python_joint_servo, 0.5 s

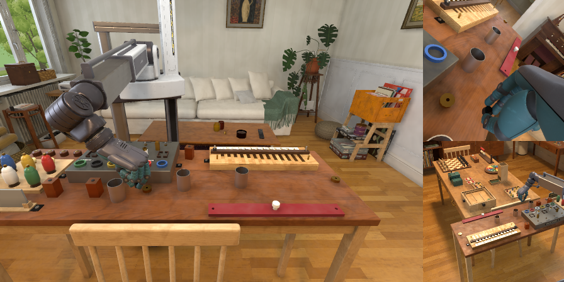R joints 15 84 258 37 -83 -92, 798 -77 82, 0 -1 -100, 29 96 0, 9, tips 16 34 122, 23 61 122, 6 55 123, -8 29 69, -17 31 60. Torso joints 706. Base. Camera 1284 -46 426, -84 31 -44, 34 94 2
arm.servo_j([0.257, 1.473, 0.258, 0.650, -1.453, -1.608])
arm.gripper.move(0.009)
arm.move_thumb(0.016, 0.034, 0.122)
arm.move_index(0.023, 0.061, 0.122)
arm.move_middle(0.006, 0.055, 0.123)
arm.move_ring(-0.008, 0.029, 0.069)
arm.move_little(-0.017, 0.031, 0.060)
torso.move(0.706)
base.move(0.000, 0.000, 0.000)

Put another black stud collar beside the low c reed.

arm.servo_j([0.069, 1.491, 0.205, 0.620, -1.253, -1.295])
arm.gripper.move(0.000)
arm.move_thumb(0.014, 0.038, 0.120)
arm.move_index(0.023, 0.062, 0.123)
arm.move_middle(0.006, 0.052, 0.121)
arm.move_ring(-0.008, 0.030, 0.069)
arm.move_little(-0.017, 0.031, 0.063)
